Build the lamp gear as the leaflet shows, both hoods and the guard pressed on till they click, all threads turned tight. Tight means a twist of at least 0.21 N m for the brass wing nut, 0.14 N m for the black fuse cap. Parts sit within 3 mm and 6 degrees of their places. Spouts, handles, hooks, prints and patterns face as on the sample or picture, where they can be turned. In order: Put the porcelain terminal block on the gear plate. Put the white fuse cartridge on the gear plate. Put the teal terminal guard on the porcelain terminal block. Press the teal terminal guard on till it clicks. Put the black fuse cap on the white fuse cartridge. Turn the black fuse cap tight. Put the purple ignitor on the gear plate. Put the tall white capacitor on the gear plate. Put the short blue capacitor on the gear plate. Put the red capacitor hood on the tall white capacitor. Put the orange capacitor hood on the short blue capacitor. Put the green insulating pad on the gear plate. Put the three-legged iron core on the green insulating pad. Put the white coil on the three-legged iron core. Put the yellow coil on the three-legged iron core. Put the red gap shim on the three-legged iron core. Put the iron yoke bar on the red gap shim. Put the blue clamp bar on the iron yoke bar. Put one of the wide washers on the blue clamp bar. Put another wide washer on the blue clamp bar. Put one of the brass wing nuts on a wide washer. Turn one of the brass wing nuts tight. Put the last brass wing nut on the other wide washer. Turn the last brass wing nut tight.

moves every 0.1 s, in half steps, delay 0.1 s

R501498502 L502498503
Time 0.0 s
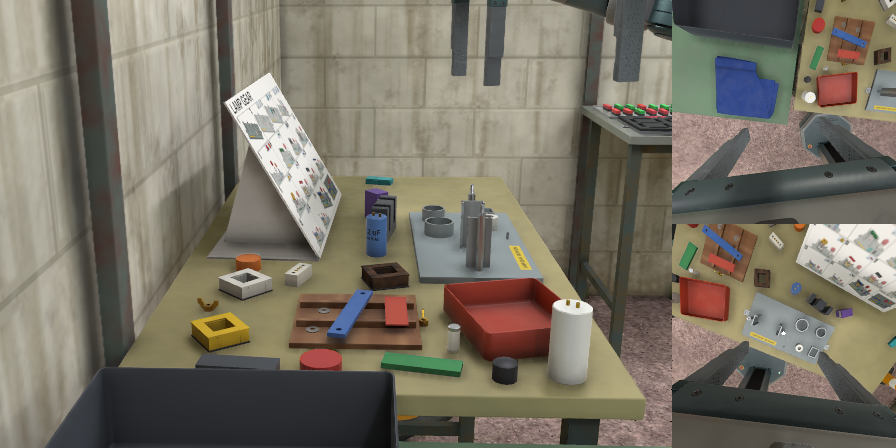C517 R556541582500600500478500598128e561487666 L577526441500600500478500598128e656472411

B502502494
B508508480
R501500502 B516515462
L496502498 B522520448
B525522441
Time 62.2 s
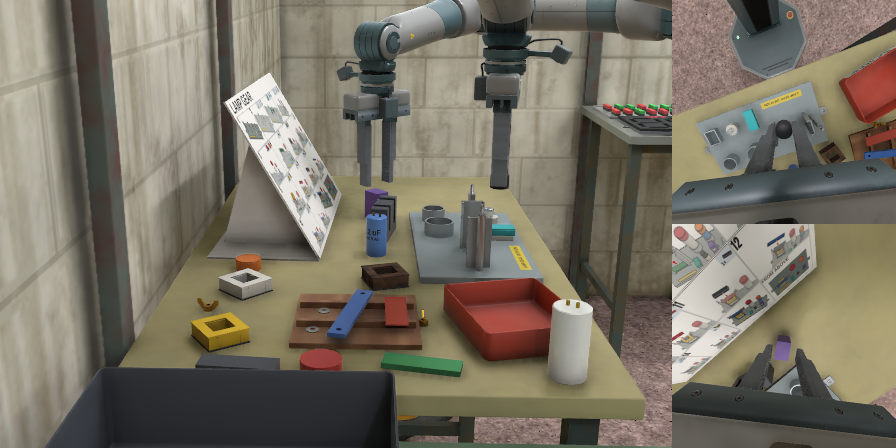C517 R520596633500600500581500559043e582515690 L567581573500600499487499401029e549486498

L521534628501422502500
L518540622501430502500
L514546613503442501500
L509552588503458501500
L506554560503472501500
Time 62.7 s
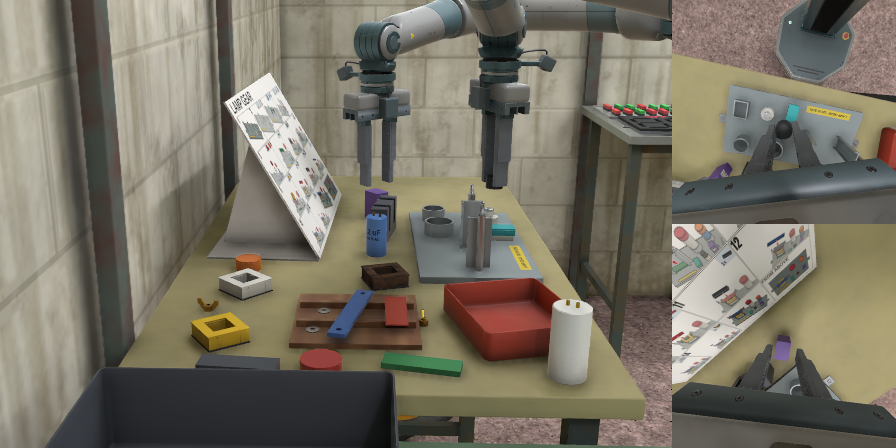C517 R520596633500600500581500559043e582515690 L570589599501600499537499407029e552492524

L502546531501484502500
L502534511
hold
L502508499
hold
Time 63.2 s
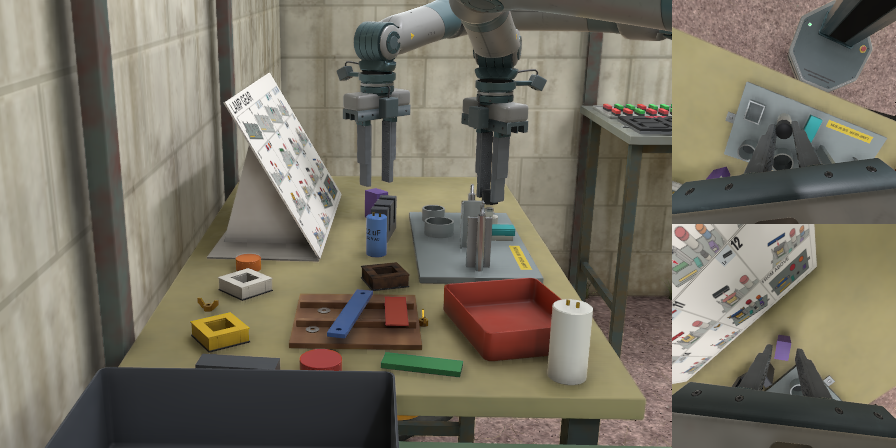C517 R520596633500600500581500559043e582515690 L570597605500600500546500411029e553497529

hold
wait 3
L502496496
R502496496 L503496493
hold
hold
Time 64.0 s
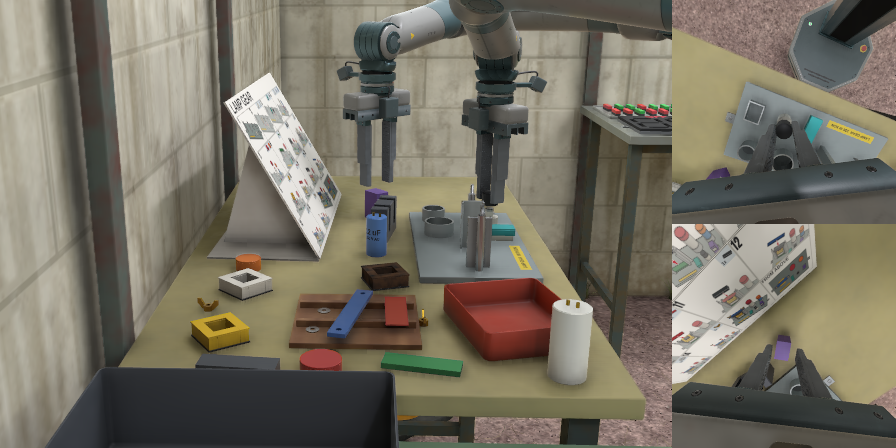C517 R520596633500600500581500559043e582515690 L570598605500600500546500411029e553497529

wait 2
L501500497
L501502497
L502506496
L502508496
L503510498
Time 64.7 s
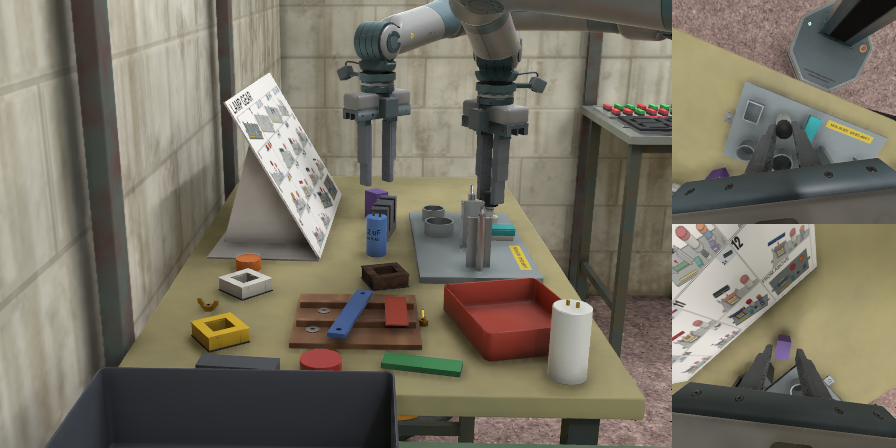C517 R520596633500600500581500559043e582515689 L570598605500600500546500411029e552498528

L502512499
L502512499
L502512499
L503512498
L503510498
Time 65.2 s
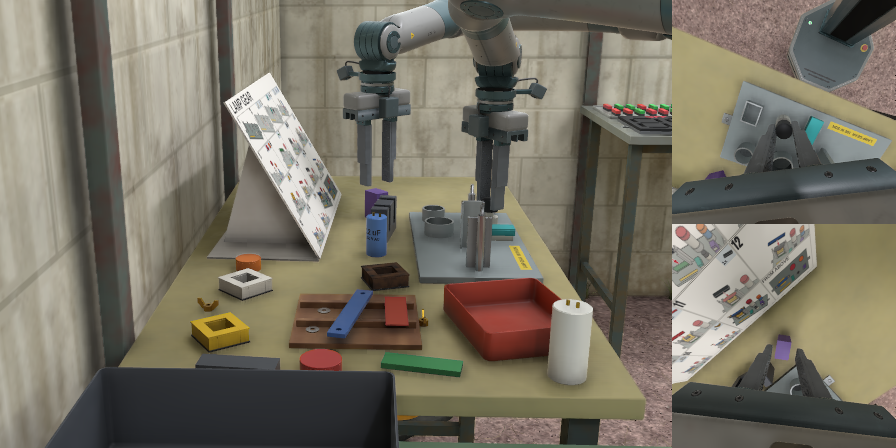C517 R520596633500600500581500559043e582515689 L570601605500600500546500411029e552499529

hold
hold
L502502496500548500500e492534486
L502502496500594500500
L502504496500630500500
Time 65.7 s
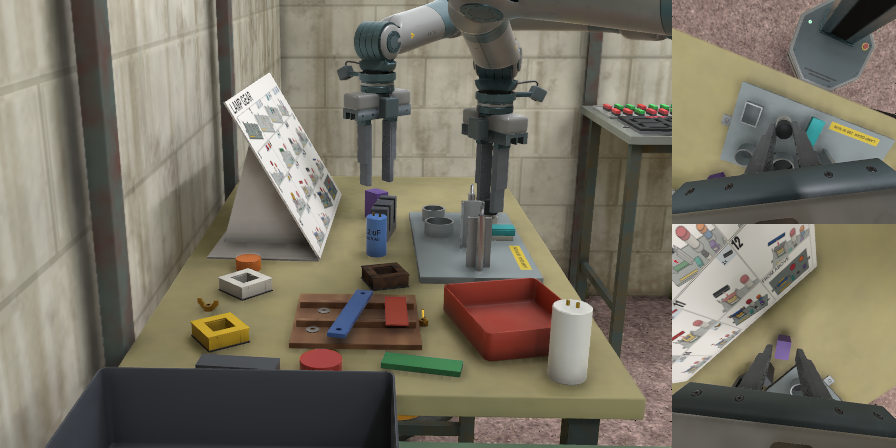C517 R520596633500600500581500559043e582515689 L570602605500600500534500406029e552503528

L501504495500642500500
L501504495500646500500
L500502496500646500500
L500502496500648500500
L500502496500648500500
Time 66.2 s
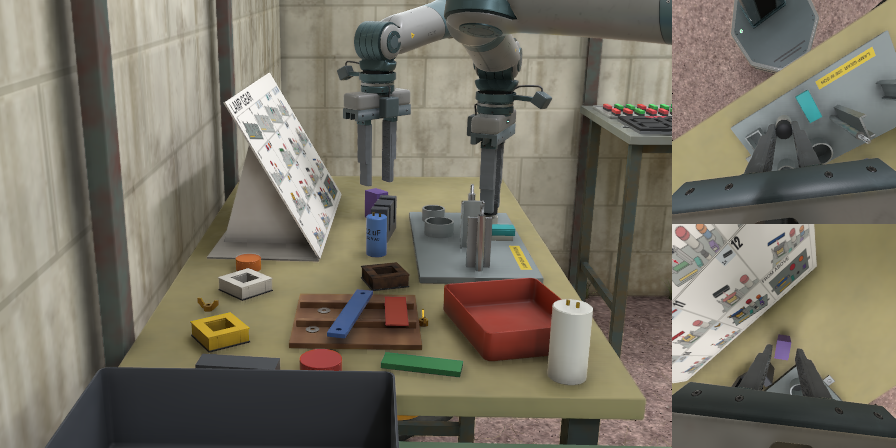C517 R520596633500600500581500559043e582515689 L570602605500600500447500415029e551505527

L500502496500648500500
L500502496500646500500
L498502497500646500500
L499502498500646500500e500504500
L499502498500648500500
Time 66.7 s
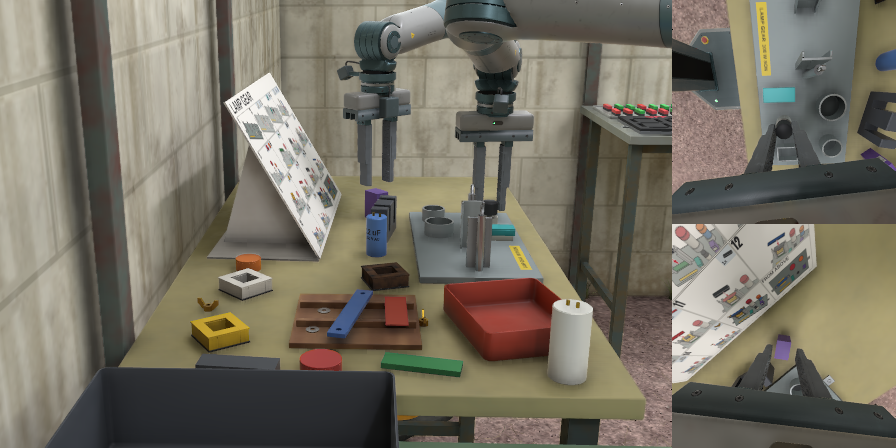C517 R520596633500600500581500559043e582515689 L570602605500600500401500515029e551508526

L499502498500648500500
L499502498500648500500
L499502498500646500500
L499502498498646501500
L500502500498646501500
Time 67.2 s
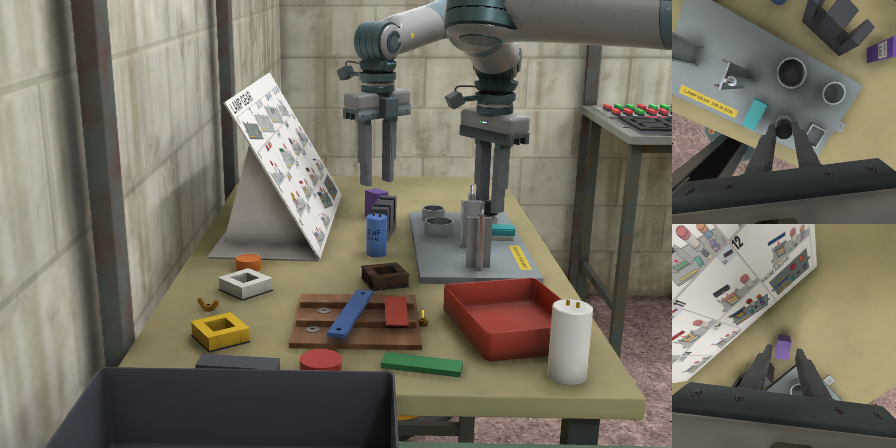C517 R520596633500600500581500559043e582515689 L570602605500600500455500589029e551508526

L502502499498648501500e501506506
L502502499500648500500
L502502499501648502500
L502502499501646502500
L502502499501646502500
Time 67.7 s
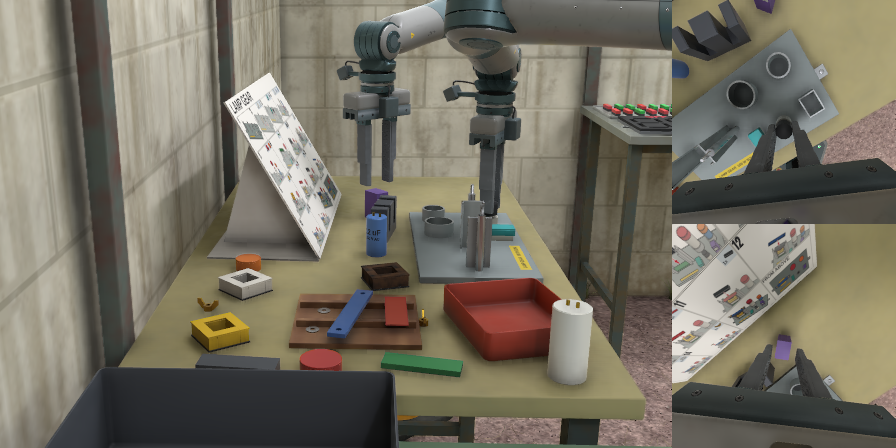C517 R520596633500600500581500559043e582515689 L570602605500600500564500577029e551509526

L502502499500648500500
L503502498500644500500
L503502498501610502500
L503502498501564502500
hold
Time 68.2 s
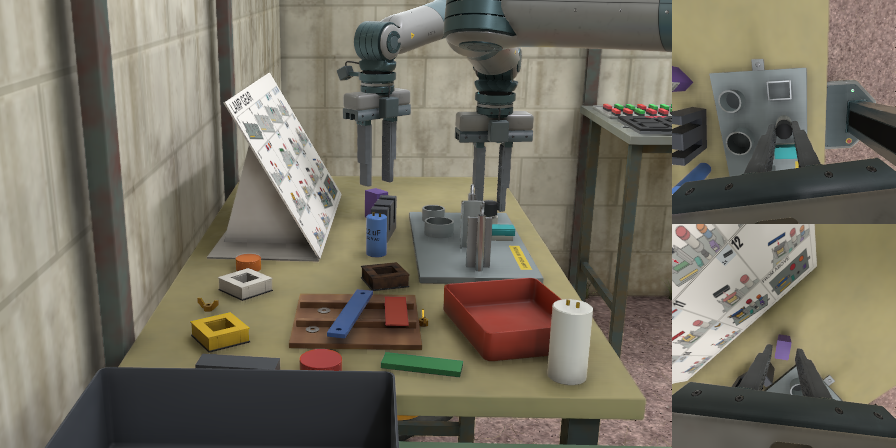C517 R520596633500600500581500559043e582515689 L570602605500600500600500493029e550510526

hold
hold
hold
L503500498500454500510e501494502
L502498499500408500500
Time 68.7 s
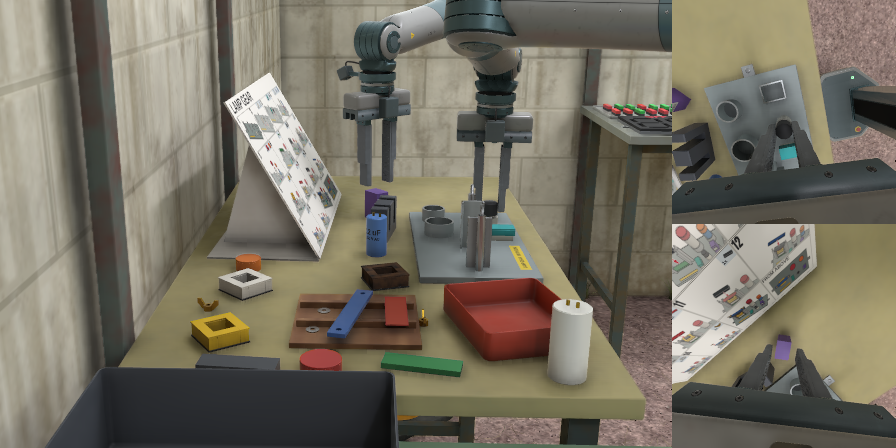C517 R520596633500600500581500559043e582515690 L570602605500600500599500487029e550510526

L502498499500372500500
L500496500501360502500
L501498497501356502500
L501498497500356500500
L501498497502354499500
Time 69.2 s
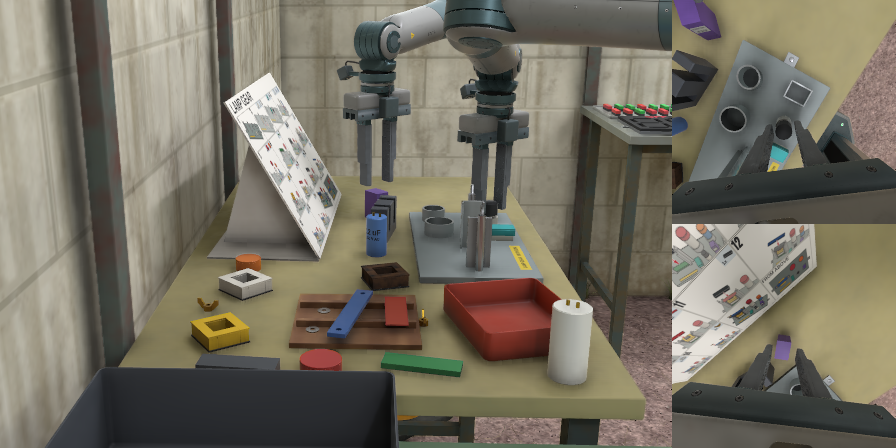C517 R520596633500600500581500559043e582515690 L570602605500600500578500563039e551509526

L501498497502354499500
L502498496500356500500
L503498498500356500500e501492502
L503498498500356500500
L502498499500356500500
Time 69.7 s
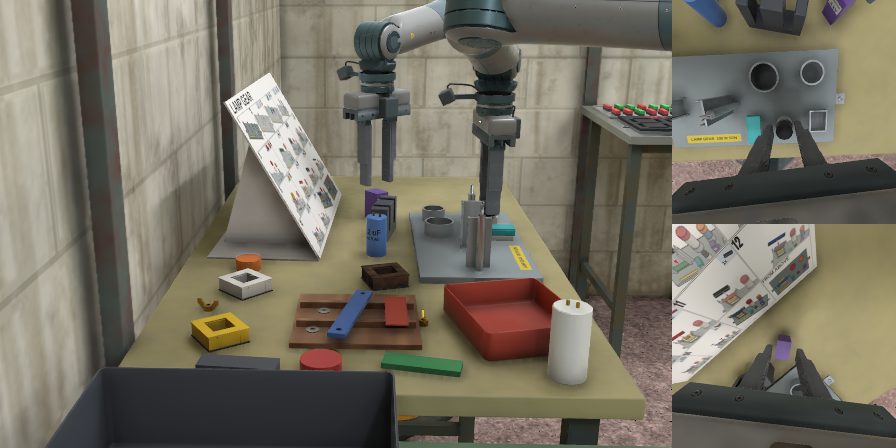C517 R520596633500600500581500559043e582515690 L570602605500600500474500596039e551508526

L502496499500356500500
L501496497500354500500
L502498496501354502500
L502498496501354502500
L503498498501356502500
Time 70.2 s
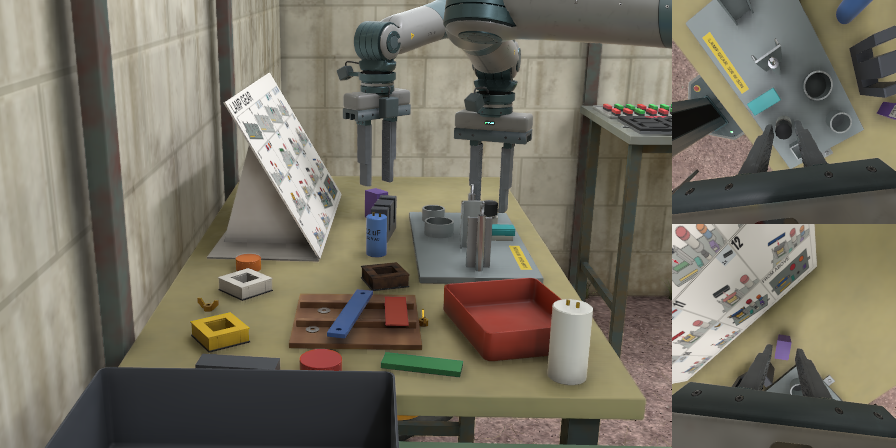C517 R520596633500600500581500559043e582515689 L570602605500600500403500525039e551507527

L502498499502356499500
L502498499502356499500
L501498497500356500500e501492502
L502498499500356500500
L502498499500356500500
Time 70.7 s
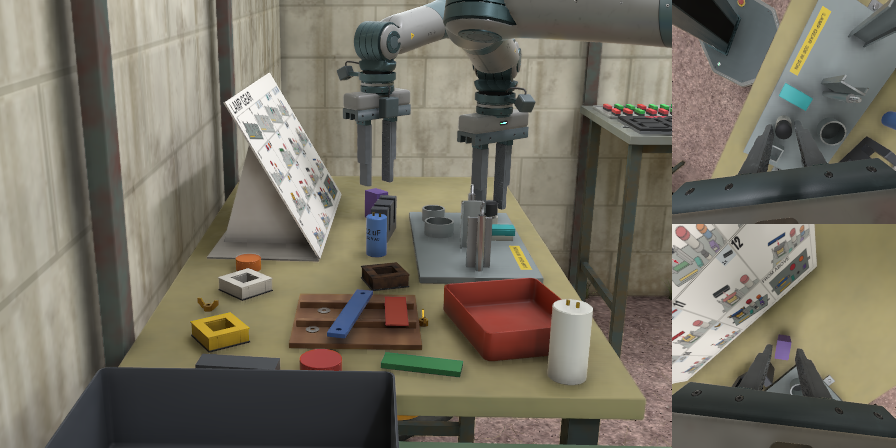C517 R520596633500600500581500559043e582515690 L570602605500600500423500436039e551506526

R503498498 L503498498500360500500
L502498496500396500500
hold
L501498497500478500500
hold
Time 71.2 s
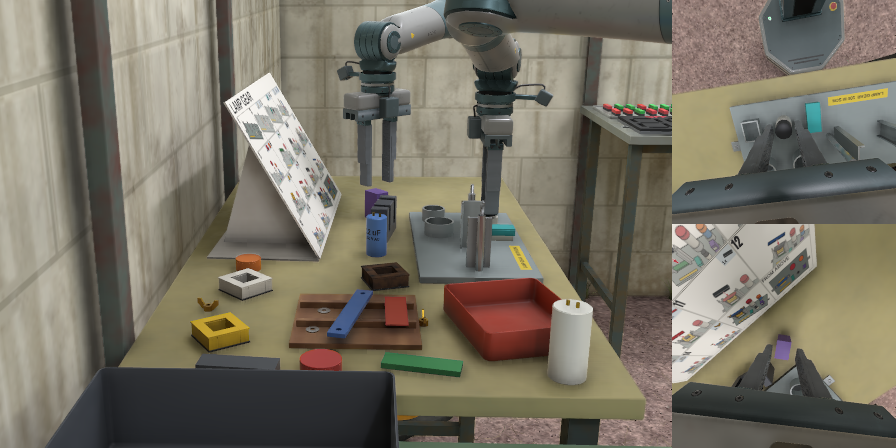C517 R520596633500600500581500559043e582515690 L570602605500600500497500400039e551505527

L502498499
hold
L503498498500522500483
L502498499501566502500
L502498496501608502500
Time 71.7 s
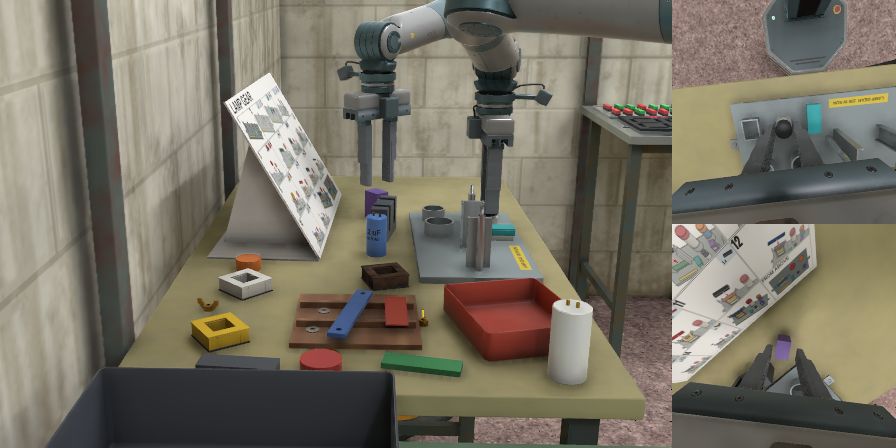C517 R520596633500600500581500559043e582515690 L570602605500600500494500400029e551505527

L502498496500632500500
L502498496500640500492
L502498496500644500500e499506498
L502498496500644500500
L502498496500646500500
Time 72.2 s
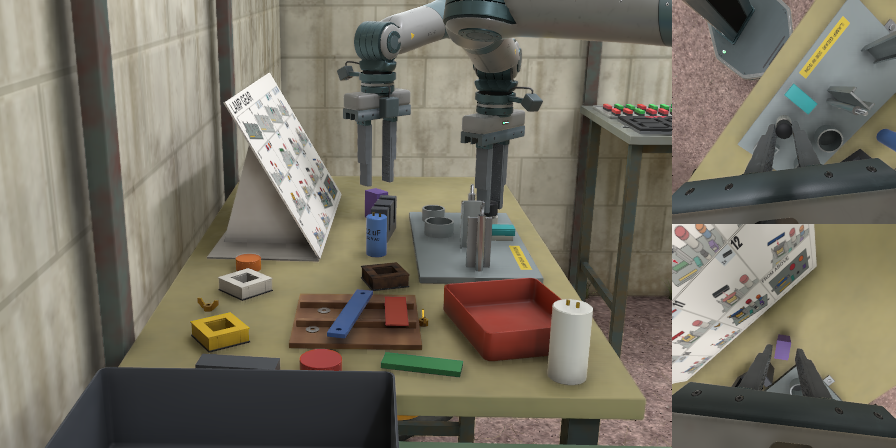C517 R520596633500600500581500559043e582515690 L570602605500600500421500439029e551506527

L502498496500644500500
L501498497500644500500
L501498497500644500500
L501498497500646500500
L501498497501646502500
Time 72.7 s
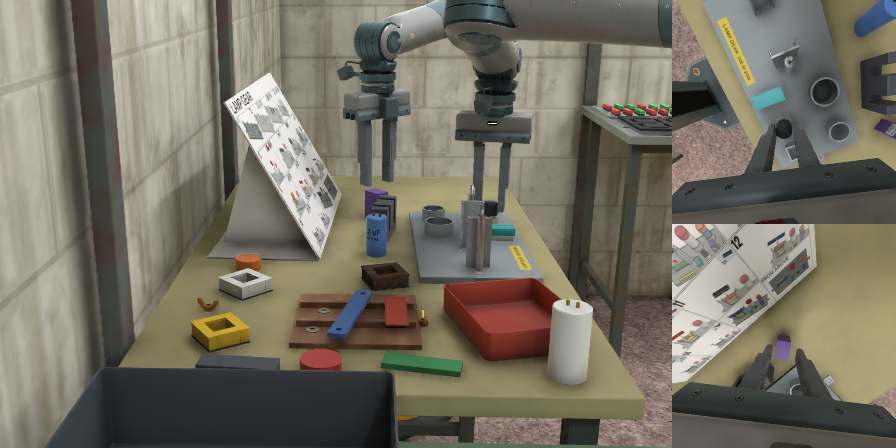C517 R520596633500600500581500559043e582515690 L570602605500600500407500538029e551508526

L501498497501646502500e500502500
L501498497501644502500
L501498497501644502500
L501498497501644502500
L501498497501646502500
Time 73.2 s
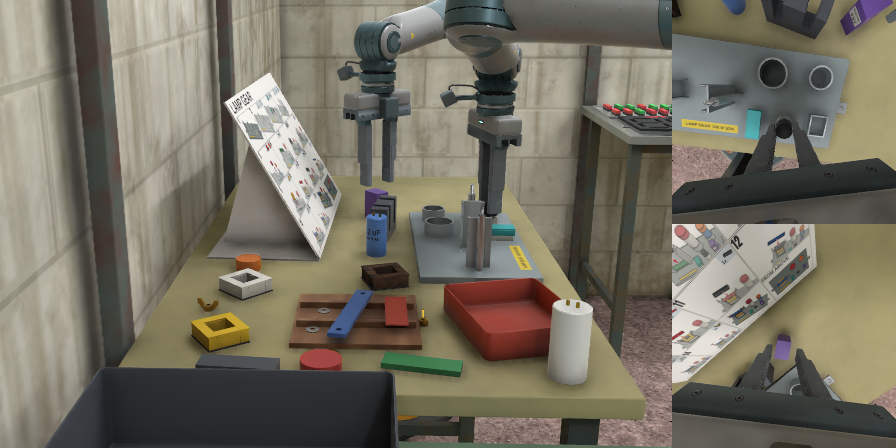C517 R520596633500600500581500559043e582515689 L570602605500600500498500600029e551509526

L501498497501646502500
L501498497501646502500
L501498497500644500500
L501498497500644500500
L501498497500644500500e500500500
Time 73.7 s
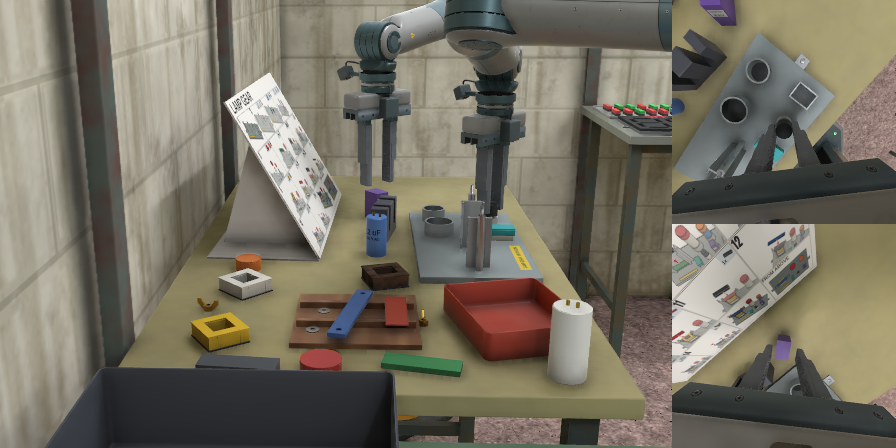C517 R520596633500600500581500559043e582515689 L570602605500600500580500560029e550510526

L501498497500628500500
L502498499500586500500
hold
hold
hold
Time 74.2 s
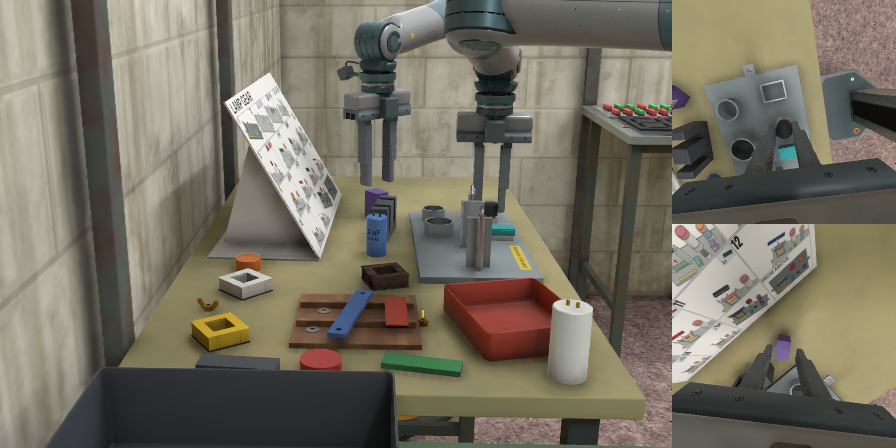C517 R520596633500600500581500559043e582515689 L570602605500600500599500487029e550510526

hold
L502498499500454500510
L502498499500406500500
L502498499500370500500
L502498496500360500500
